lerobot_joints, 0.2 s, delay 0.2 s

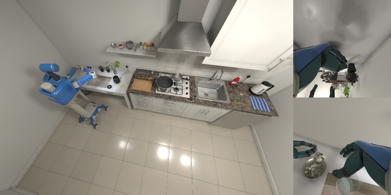R joints 73 30 -74 94 32 -65 100, 636 87 173, 15 33 -93, 99 -9 13, 61, tips 15 9 124, 24 85 125, 6 85 126. L joints 35 22 12 56 70 -81 132, 715 238 93, 69 -72 2, 31 32 89, 0, tips 15 -40 124, 23 -53 125, 9 -53 126. Torso joints 621. Base. Camera -448 -1580 1569, 50 19 -85, 33 -94 -2
{"right_j1.pos": 72.8, "right_j2.pos": 30.2, "right_j3.pos": -73.7, "right_j4.pos": 93.6, "right_j5.pos": 31.9, "right_j6.pos": -65.3, "right_j7.pos": 99.7, "right_grip.pos": 64, "right_thumb_x.pos": 15.2, "right_thumb_y.pos": 9.2, "right_thumb_z.pos": 124.1, "right_index_x.pos": 23.8, "right_index_y.pos": 85.2, "right_index_z.pos": 125.5, "right_middle_x.pos": 6.5, "right_middle_y.pos": 85.3, "right_middle_z.pos": 125.6, "left_j1.pos": 34.5, "left_j2.pos": 21.7, "left_j3.pos": 12.3, "left_j4.pos": 55.9, "left_j5.pos": 70.5, "left_j6.pos": -80.7, "left_j7.pos": 132.4, "left_grip.pos": 0, "left_thumb_x.pos": 15.1, "left_thumb_y.pos": -40.5, "left_thumb_z.pos": 124.2, "left_index_x.pos": 23.4, "left_index_y.pos": -52.9, "left_index_z.pos": 125.3, "left_middle_x.pos": 8.5, "left_middle_y.pos": -52.7, "left_middle_z.pos": 125.8, "t1.pos": 621.1, "forward.pos": 0.0, "left.pos": 0.0, "turn_left.pos": 0.0}

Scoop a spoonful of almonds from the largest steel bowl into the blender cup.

{"right_j1.pos": 64.6, "right_j2.pos": 44.7, "right_j3.pos": -65.1, "right_j4.pos": 109.8, "right_j5.pos": 36.8, "right_j6.pos": -63.7, "right_j7.pos": 107.7, "right_grip.pos": 51, "right_thumb_x.pos": 15.2, "right_thumb_y.pos": 17.0, "right_thumb_z.pos": 124.2, "right_index_x.pos": 23.8, "right_index_y.pos": 79.0, "right_index_z.pos": 125.5, "right_middle_x.pos": 6.5, "right_middle_y.pos": 79.2, "right_middle_z.pos": 125.1, "left_j1.pos": 31.0, "left_j2.pos": 19.5, "left_j3.pos": 10.3, "left_j4.pos": 71.3, "left_j5.pos": 69.1, "left_j6.pos": -84.3, "left_j7.pos": 142.4, "left_grip.pos": 0, "left_thumb_x.pos": 16.7, "left_thumb_y.pos": -60.6, "left_thumb_z.pos": 116.0, "left_index_x.pos": 22.0, "left_index_y.pos": -46.5, "left_index_z.pos": 122.9, "left_middle_x.pos": 5.4, "left_middle_y.pos": -39.1, "left_middle_z.pos": 118.5, "t1.pos": 621.3, "forward.pos": 0.0, "left.pos": 0.0, "turn_left.pos": 0.0}
